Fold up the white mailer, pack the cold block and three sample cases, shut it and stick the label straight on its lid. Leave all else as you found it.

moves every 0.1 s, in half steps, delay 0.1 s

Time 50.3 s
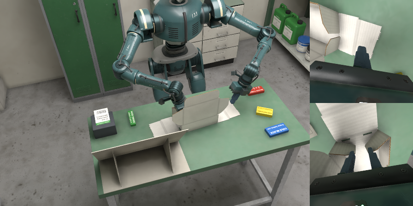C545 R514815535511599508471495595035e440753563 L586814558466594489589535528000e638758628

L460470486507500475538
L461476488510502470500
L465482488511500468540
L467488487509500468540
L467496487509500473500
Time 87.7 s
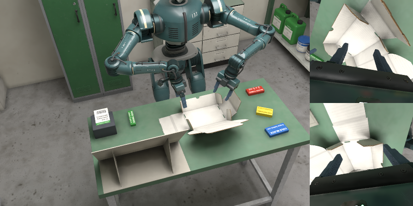C545 R515803551517597484474521594110e431748565 L567798553472596492566513426068e631745614

L463514493487536501500e485502484
L460514492488536503500
L455520490488534503500
L444530488486534503500
L435540487489532504500
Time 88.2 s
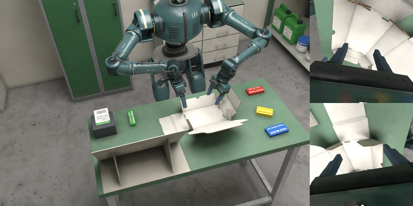C545 R515803551517597484474521594110e431749565 L555803550468594491539504408068e625748608

L428550488491522504500
L429558485493514503500
L441558487
L454554488498504501500
L464552491498500501500e467522487
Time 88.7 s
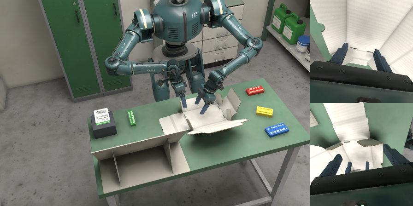C545 R515804551517597484474521594110e431749565 L540816547465593491527501404068e615756603

L469548493
L481538495
L490530497
L496526500
L497524499
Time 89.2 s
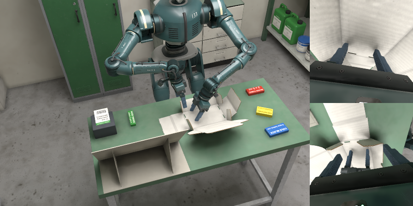C545 R515804551517597484474521594110e431749565 L534827545464593490527500404068e607762601

L497522499
L498528501
hold
R499502496
hold
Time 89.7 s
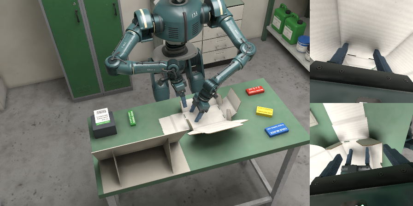C545 R515803551517597483474521594110e431749565 L534828545464593489527499404068e607763601

hold
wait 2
R500502494 L498528501
R499504492
hold
hold
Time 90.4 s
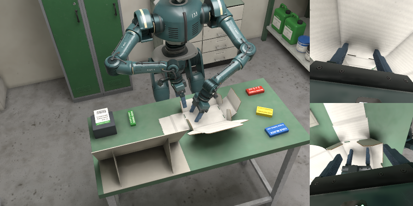C545 R515803551517597483474521594110e430749566 L534828545464593489527499404068e607763601

hold
R502514488
R503524481
R505528481500500500500
R505524481497500499500
R504520483
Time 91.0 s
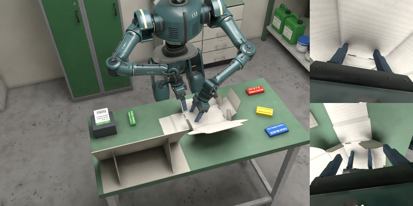C545 R516807548517597483474521594110e431750565 L534828545464593489527499404068e607763601

R503518481497500499500
R506510478
R508502471
R509504464497502499500
R510506460
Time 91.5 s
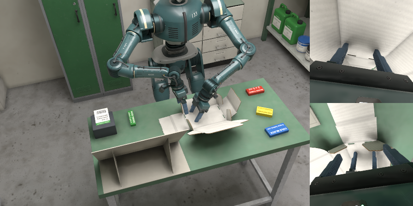C545 R517809543518597482474522594110e434751565 L534828545464593489527499404068e607763601

R510510460
R508514460
R507518463
R507522465
R506522467503500501500
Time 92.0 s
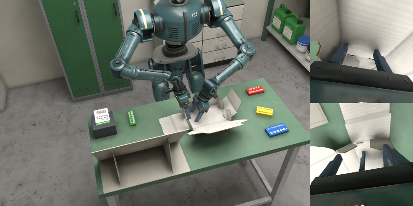C545 R520810535518597482475523594110e437752563 L534828545464593489527499404068e607763601

R505520470505500502500e519496493
R504524468509500505500e523498493
R503526475510502504485
R499522492
R495516504491502499460
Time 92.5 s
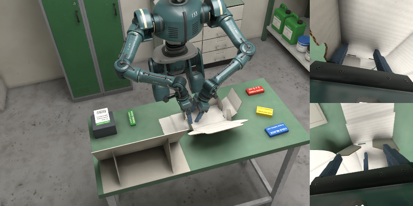C545 R521812531515599494473510596110e443752562 L534828545464593489527499404068e606762601

R493516516488500498460
R492518518493500499460 L499528503
R492522518505502502460
R490526519516500507463
R491530516525500509500
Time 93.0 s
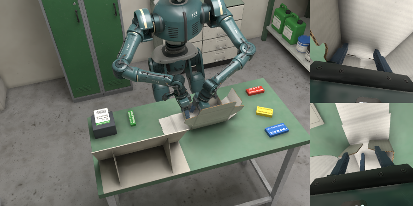C545 R520813535516598491474513596065e440752563 L534828545464593489527499404068e606762601

R493532514530500510500
R494528507523502508500
hold
hold
R493526505505500502500
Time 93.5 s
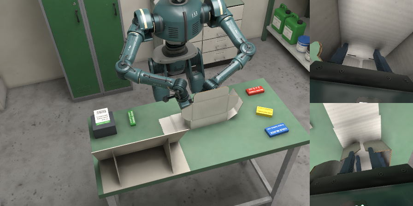C545 R519814537512599506474497596037e443753562 L534828545464593488527499404068e606762601

hold
hold
L504508505
L509484505504502499460
L520452507506498498460
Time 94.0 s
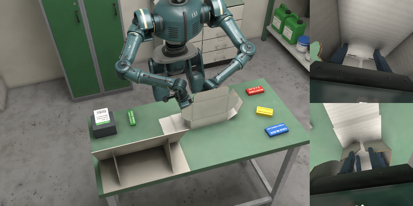C545 R519814537512599506473497596037e443753562 L534828545464593489527499404068e607762601

L528424506505492496460
L540428510510480492460e532448500
L545442515514472486460
L549452515516468485462
L551454514516466485500
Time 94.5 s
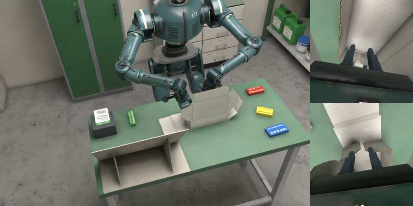C545 R519814537512599506473497596037e443753562 L542812548471595491539503408029e614752601

L551460514514464488500
L552464512513464490500
L554472511512464493500
L556476510509462496500
L558480509507462497500
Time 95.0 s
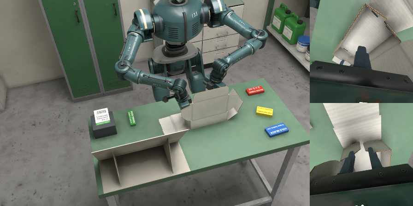C545 R519814537512599506473497596037e443753562 L557800553483599495570508429000e623744606

L557482507508462499500
L555484508508462499500
L555484508508462499500e531484529
L557484507506460500500e532484532
L557486507507460501500e530488533
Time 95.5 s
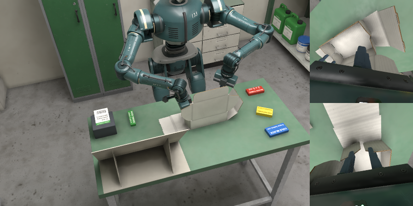C545 R519814537512599506473497596037e443753562 L571795556486599496589511456000e630741612

L558490509508462503500
L559494509508462503500
L559500509507462506500
L561504508507462508500
L563506507506462509500
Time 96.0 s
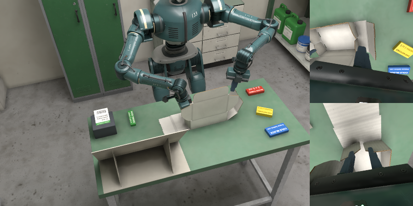C545 R519814537512599506473497596037e443753562 L587792559484599496598516491000e638740622

L559510507506462510500
L547524505504468511500
L534540504503474512500
L510554498501484513500
L491562493499494513500
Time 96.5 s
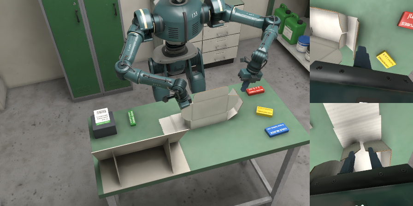C545 R519814537512599506473497596037e443753562 L600797561475597493594525523000e644743632

L482558492498500512500e498518501
L487546494497500508500e497514499
L492526497
L497510497
hold
